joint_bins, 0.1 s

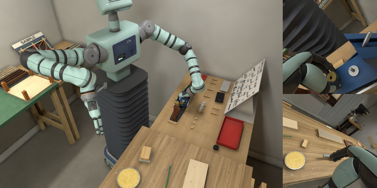R joints 30 114 -28 118 -122 73 -136, 398 -467 419, 0 0 -100, 87 -50 0, 81, tips 13 -10 103, 18 89 104, 3 90 105. L joints 47 45 -75 71 133 -94 -96, 357 236 43, 0 0 -100, 86 51 0, 20, tips 14 -23 104, 20 -55 105, 5 -56 105. Torso joints 432. Base. Camera 971 -768 1081, -55 54 -63, 72 69 -5

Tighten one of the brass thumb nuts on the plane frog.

128 128 128 128 128 128 128 255 128 128 128 128 128 128 128 128 128 128 128 128 128 128 128 128 70 128 129 128 128 127 128 128 127 128 128 128 128 128
